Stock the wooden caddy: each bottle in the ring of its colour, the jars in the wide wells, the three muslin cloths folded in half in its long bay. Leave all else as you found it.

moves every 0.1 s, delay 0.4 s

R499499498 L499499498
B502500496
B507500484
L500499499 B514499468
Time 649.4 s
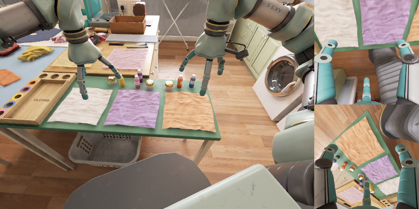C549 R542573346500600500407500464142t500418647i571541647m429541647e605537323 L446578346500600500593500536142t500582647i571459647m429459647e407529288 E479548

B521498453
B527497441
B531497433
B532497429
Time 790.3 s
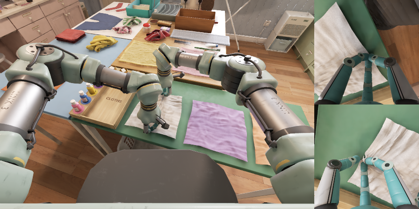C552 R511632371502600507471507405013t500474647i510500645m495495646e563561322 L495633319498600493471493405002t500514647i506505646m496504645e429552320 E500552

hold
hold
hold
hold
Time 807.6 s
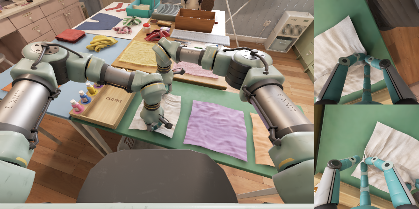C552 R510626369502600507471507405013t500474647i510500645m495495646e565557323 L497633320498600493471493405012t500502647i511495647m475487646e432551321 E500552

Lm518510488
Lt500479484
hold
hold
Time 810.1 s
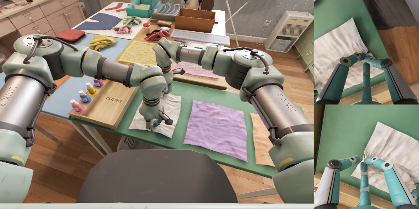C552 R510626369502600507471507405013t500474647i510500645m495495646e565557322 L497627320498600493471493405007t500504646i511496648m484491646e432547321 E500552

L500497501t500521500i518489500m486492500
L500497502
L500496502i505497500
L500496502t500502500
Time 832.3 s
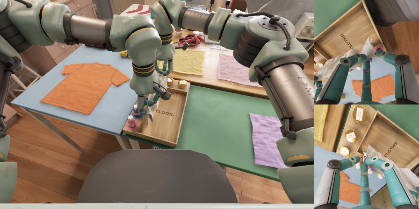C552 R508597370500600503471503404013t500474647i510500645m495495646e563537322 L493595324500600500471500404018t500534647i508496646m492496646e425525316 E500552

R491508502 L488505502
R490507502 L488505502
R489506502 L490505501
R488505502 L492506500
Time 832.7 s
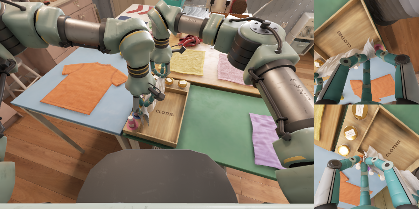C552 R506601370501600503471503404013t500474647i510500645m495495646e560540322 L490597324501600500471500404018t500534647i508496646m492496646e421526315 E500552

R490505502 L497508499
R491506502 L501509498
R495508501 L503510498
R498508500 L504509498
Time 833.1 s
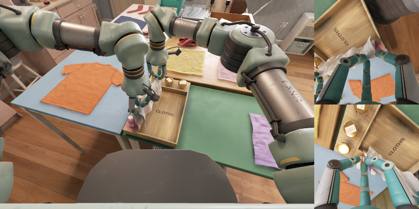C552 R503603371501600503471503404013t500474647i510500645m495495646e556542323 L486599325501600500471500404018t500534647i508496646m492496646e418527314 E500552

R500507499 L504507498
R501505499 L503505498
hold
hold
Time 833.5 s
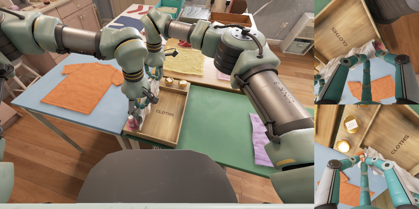C552 R500606372501600503471503404013t500474647i510500645m495495646e552543323 L486602325501600500471500404018t500534647i508496646m492496646e418529315 E500552

hold
L501499498
hold
hold
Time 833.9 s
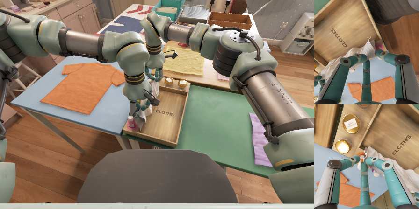C552 R500608372501600503471503404013t500474647i510500645m495495646e552545323 L486604325500600500471500404018t500534647i508496646m492496646e418531315 E500552

hold
hold
hold
R504500498 L504499497
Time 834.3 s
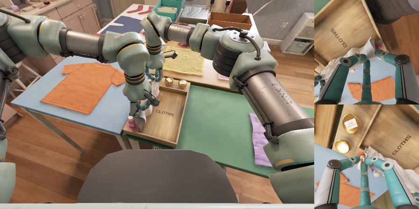C552 R500608372501600503471503404013t500474647i510500645m495495646e552545323 L487604325500600500471500404018t500534647i508496646m492496646e418531315 E500552

R507500497 L507500496
R512501495 L513501495
R516501494 L517502493
R519502493 L520503492
R520503493 L521505492
R520504493500500499500 L522507492
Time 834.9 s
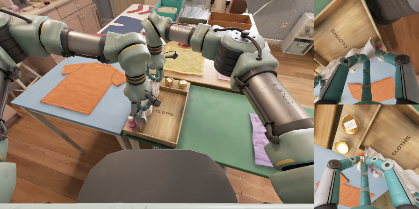C552 R501608372501600503471503404013t500474647i510500645m495495646e553545323 L488604325501600500471500404019t500534647i508496646m492496646e419531316 E500552

R519506493 L521508493
R519508494 L520509493
R518509494 L519510493
R517510494 L518512493
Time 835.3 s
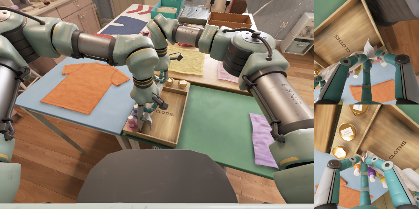C552 R506609370501600503471503404013t500474647i510500645m495495646e559545323 L493606323500600500471500404018t500534647i508496646m492496646e424532318 E500552

R516510494 L518513493
R515510494 L516512493
R513509495 L514511494
R510507496 L511508495
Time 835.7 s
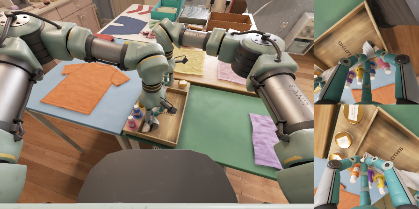C552 R512612368501600503471503404013t500474647i510500645m495495646e565546323 L500609321500600500471500404018t500534647i508496646m492496646e431534320 E500552

R507505497 L508506496
hold
L502501498
hold
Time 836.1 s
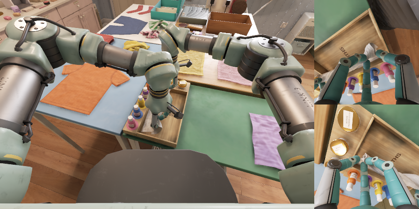C552 R516615367501600503471503404013t500474647i510500645m495495646e570548322 L505613320500600500471500404018t500534647i508496646m492496646e436537321 E500552

hold
R498496499501500502500 L498496499500500501500
R496494500501500503500 L495493500501500503500
R493489501502500505500 L491488501502500505500
R491486502502500507500 L487485502502500507500
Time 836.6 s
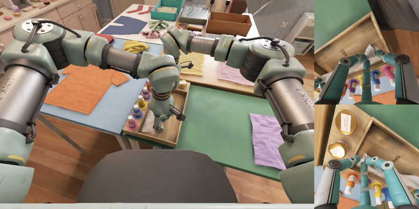C552 R517616367501600503471503404013t500474647i510500645m495495646e572549322 L506615319500600500471500404018t500534647i508496646m492496646e438539321 E500552

R489484502503500508500 L485482503502500508500
R488483503503500509500 L484481503502500508500
R487484503503500509500 L484482503503500508500
R487485503503500509500 L484484504503500508500
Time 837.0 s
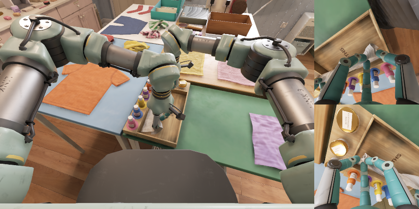C552 R516615367498600504471503404013t500474647i510500645m495495646e573549322 L505613320497600501471500404018t500534647i508496646m492496646e439537321 E500552

R486488503503500509500 L484486503503500509500
R486489503503500509500 L484487504503500509500
R486490503503500509500 L484489503503500510500
R486490503503500509500 L484490504503500510500
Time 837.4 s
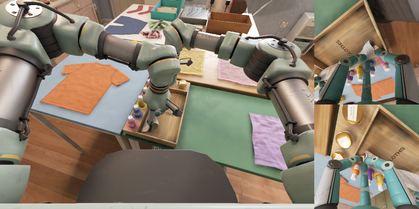C552 R512610368488599507470503405013t500474647i510500645m495495646e575549321 L499607321489599504471500404018t500534647i508496646m492496646e439530320 E500552

R486492503503500509500 L484492503503500510500
R486494504503500509500 L484493503503500509500
R486497504503500509500 L484496503503500509500
R486498504503500509500 L484498504503500509500
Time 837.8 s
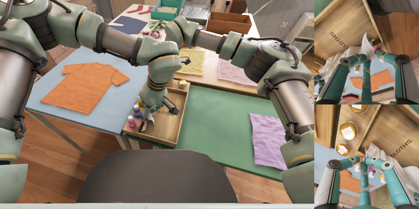C552 R507607370479597510470503405013t500474647i510500645m495495646e576550321 L494604323479597507471500404018t500534647i508496646m492496646e440524319 E500552

R487499503503500508500 L485500503502500509500e506498500
R488499503502500507500 L487500503502499508500
R491499502502500506500 L490500502502500506500
R493499501 L492500501502500505500
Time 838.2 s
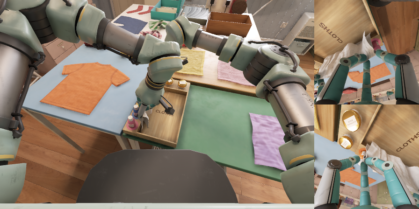C552 R502605371469594513470503405013t500474647i510500645m495495646e577553321 L489602324469595510471500404018t500534647i508496646m492496646e442520318 E500552

R496499500501500503500
hold
hold
hold
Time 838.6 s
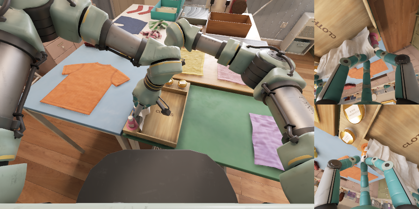C552 R499605372462591515470503405013t500474647i510500645m495495646e577556321 L485603326461591512471500404018t500534647i508496646m492496646e444519317 E500552

hold
R502501498 L502501497
R504503497500500499500 L505503497500500499500
R508506496500500498500 L509507495499500498500
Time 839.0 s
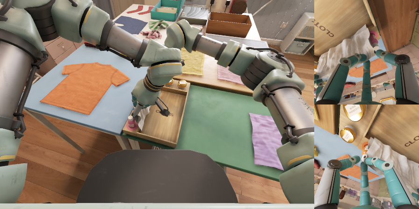C552 R498605373460591515470503405013t500474647i510500645m495495646e577557320 L484603326459590513471500404018t500534647i508496646m492496646e445518317 E500552

R512508495500500497500 L513509495499500497500
R515509494499500496500 L516511494499500495500
R517509494498500495500 L517511493498500494500
R517509494498500494500 L517511493498500493500
R516509494498500493500 L517511493498500493500
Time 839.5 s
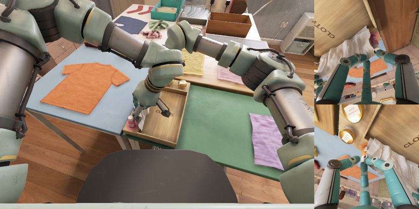C552 R499606372461591515470503405013t500474647i510500645m495495646e578558320 L485604326460591512471500404018t500534647i508496646m492496646e446519318 E500552

R516509494498500493500 L518511493498500493500
R516510494498500493500 L518511493498500494500
R516510494498500493500 L517511493498500494500
R516510494498500493500 L517511493498500494500
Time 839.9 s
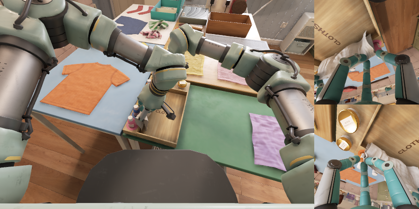C552 R504610371465593514470503405013t500474647i510500645m495495646e581558320 L490608324465593511471500404018t500534647i508496646m492496646e447523319 E500552

R516510494498500494500 L517512493498500494500
R516510494499500495500 L517512493499500495500
R515510494499500496500 L516511493499500495500
R513509495499500496500 L514510494499500496500
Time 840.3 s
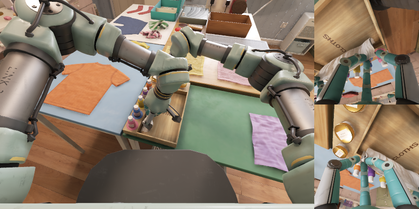C552 R510614369473595512470503405013t500474647i510500645m495495646e582557319 L497612322472595509471500404018t500534647i508496646m492496646e449528320 E500552

R510507496 L511507495
R507505497 L507505496
L504503497500500499500
R502500498500500499500 L501501498500500499500
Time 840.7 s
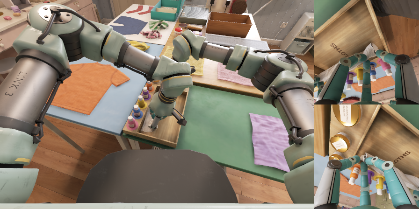C552 R515617367478597510470503405013t500474647i510500645m495495646e584557319 L502616320477597507471500404018t500534647i508496646m492496646e451533321 E500552

hold
hold
hold
R501500499 L502501498
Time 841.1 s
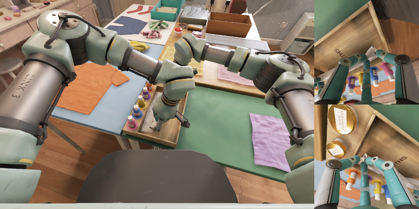C552 R518620367481598509470503405013t500474647i510500645m495495646e585558318 L505618319479598506471500404018t500534647i508496646m492496646e452535322 E500552

R504502498 L505503497
R508506496 L511507495
R512509495 L515510494
R514511494 L517512493
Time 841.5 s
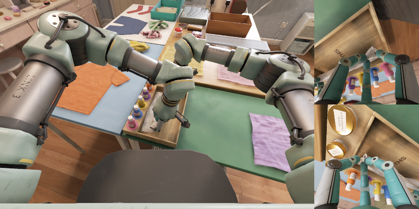C552 R518620366481598509470503405013t500474647i510500645m495495646e585558318 L506618319480598506471500404018t500534647i508496646m492496646e452536322 E500552

R516511494 L518513492
R515510494 L517512493e516517500
R513509495e510510495 L516510493e516515500
R510506496e507509496 L512508495
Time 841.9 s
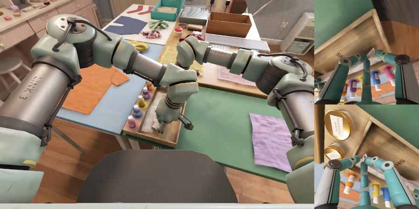C552 R521622366481598509470503405013t500474647i510500645m495495646e587559317 L509621318480598506471500404018t500534647i508496646m492496646e455537322 E500552

R507504497 L509505495
hold
hold
R500500499
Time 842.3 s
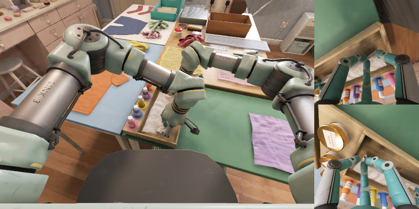C552 R525626364481598510470504405013t500474647i510500645m495495646e591561315 L515625317480598506471500404018t500534647i508496646m492496646e461542322 E500552

Rt500500499
hold
L499499499
Rt500505501i502507500m502507497 Lt500491500i511493500m489493500
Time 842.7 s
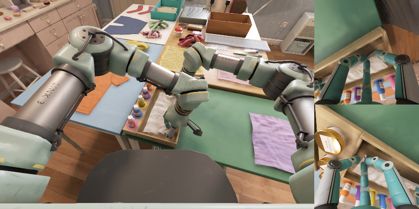C552 R527626364481598509470503405012t500474646i510500645m495495646e593562315 L516626316480598506471500404018t500534647i508496646m492496646e463543321 E500552

R499498499t500501501i515516501m479522499 Li518489500m482489500
R499497499t500500501i517517501m476525498 L499498499i518489500m481489500
Ri514511501m478518500 Li510494501m492495501
R499497499i504502500m493503501 Li508496502m499500500
R499497499i498497500m502496502 L501498499i507497502m503502500
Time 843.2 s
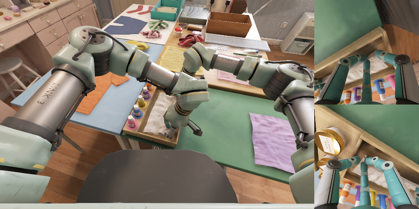C552 R527626364481598509470504405012t500475646i510501645m495496646e593562315 L516626316480598506471500404019t500532647i509495646m491495646e463543321 E500552

Li506498502
R499496498 L500497499i506498502
R499495498 L500496499i506499502
R499495498m501499500 L499495499
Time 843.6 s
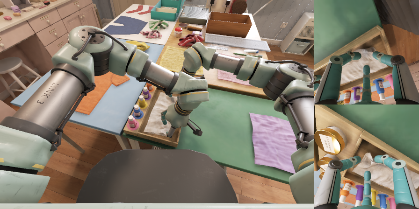C552 R527626364481598510470504405042t500475647i525516646m474518645e593562315 L516626316480598506471500404035t500525647i520487645m476486647e463543321 E500552

R500494499 L499494499i503500501
R499493499 L499493499i499501500
R499491499 L499492499i496502499
L499493499
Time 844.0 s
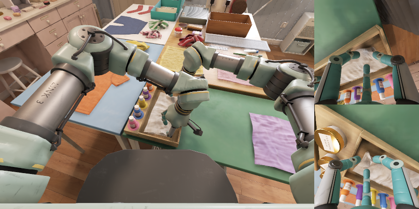C552 R527625364481598509470504405035t500475647i522513646m478513647e593562315 L517625316480598506471500404036t500525647i524486647m478488646e463542321 E500552

Li497501499
hold
R500498499 Li499500500
hold
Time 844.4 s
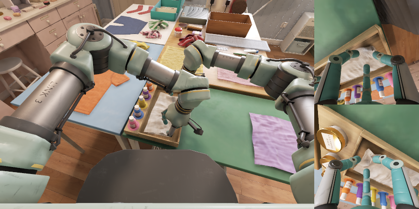C552 R527624364481598509470504405034t500475647i522513646m478513647e593561315 L516623316480598506471500404036t500525647i525486647m478488646e463541321 E500552

hold
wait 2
R498498499
L498499499
hold
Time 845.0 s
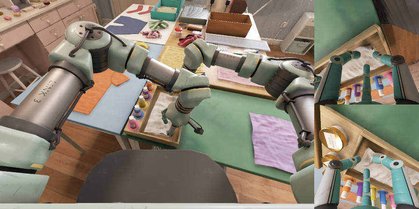C552 R527623364481598509470504405034t500475647i522513646m478513647e594560315 L516622316480598506471500404034t500525647i522488647m478488646e463540321 E500552

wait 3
R498495499t500491500i507504500m493504500 L498494500t500508499i507496500m493496500
R497491500t500484500i514508500m486508500 L496489500t500516499i514492500m486492500
R494485501t500485500 L492483500500500499500t500515500
R491481503500500499500 L487480499499500498500
R487481507499500497500 L479482498499500496500
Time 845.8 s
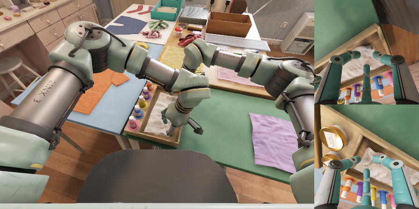C552 R527623364481598509470504405034t500475647i522513646m478513647e593560315 L516623316480598506471500404034t500525647i522488647m478488646e463540321 E500552

R484484511497500494500 L473485497498500494500i501499500
R481487514496500492500 L469489496498500492500
R480489516496500492500 L467490496497500492500
R479489517496500492500 L467491496497500492500
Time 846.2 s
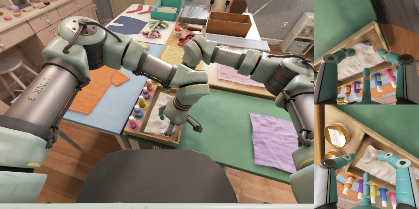C552 R525619364481598509470503405064t500459647i535520646m466520647e592558316 L514619316481598506471500404064t500541647i535480647m466480646e460537321 E500552

R480490517496500492500 L468491496497500492500
R482490515497500492500 L470492496498500493500
R483491513497500493500 L472493496498500493500
R487492510498500495500 L478494497498500495500
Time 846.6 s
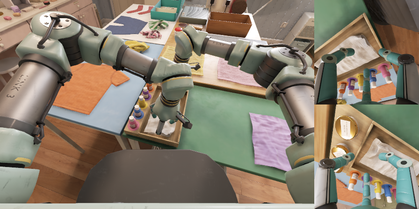C552 R521615369488599506470502404066t500459647i536521646m464521647e582553320 L506615315488599504471500404066t500541647i536479647m465480646e447536322 E500552

R491494507499500496500 L484495497499500496500
R495496504
hold
hold
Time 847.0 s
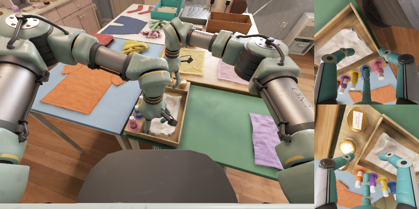C552 R515613374497600501471500404067t500459647i536521646m464521647e567549322 L497612314496600501471500404066t500541647i536479647m465480646e432536320 E500552

R501498499500500500500
hold
hold
R500499498
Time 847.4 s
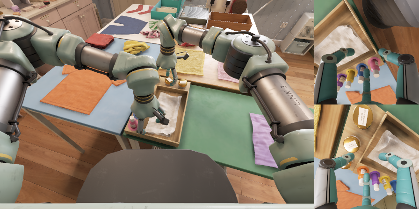C552 R513612376500600500471500404067t500459647i536521646m464521647e560547323 L493612314500600500471500404066t500541647i536479647m465480646e426536319 E500552

hold
R501500498
L501499499
hold
R501499498
hold
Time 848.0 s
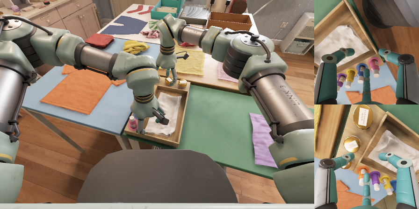C552 R513611376500600500471500404067t500459647i536521646m464521647e560547323 L493612314500600500471500404066t500541647i536479647m465480646e425536319 E500552

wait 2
B499496500
B497489500
B494482500
B492474500
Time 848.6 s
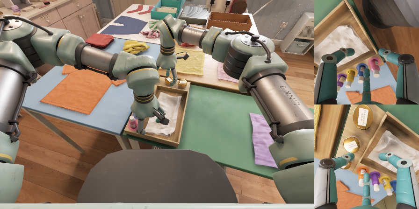C552 R513612376500600500471500404067t500459647i536521646m464521647e560547323 L493612314500600500471500404066t500541647i536479647m465480646e426536319 E500552

B490466500
B488460500
B485454500
B484448500
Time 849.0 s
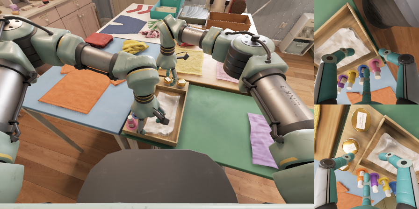C552 R514612376501600500471500404067t500459647i536521646m464521647e562547322 L494612314500600500471500404066t500541647i536479647m465480646e427536318 E500552

B483443501
B482440501
B480436500
B479433500
